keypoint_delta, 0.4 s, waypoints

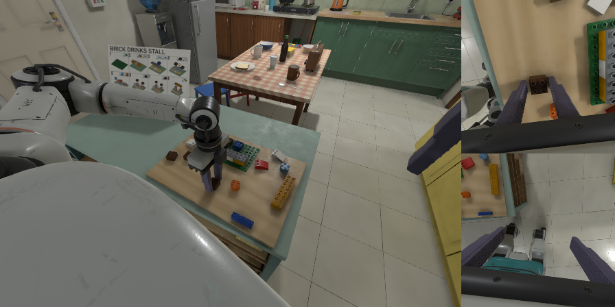R 256 141 84, 0 100 0, 75 0 -66, 128. L -56 481 345, 0 100 0, 52 0 85, 43. Base. Head 41 45. Camera 511, 0 71 70, 100 0 0

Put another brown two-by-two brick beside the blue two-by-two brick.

R500500500 L500500500488501480512501519 B500500500
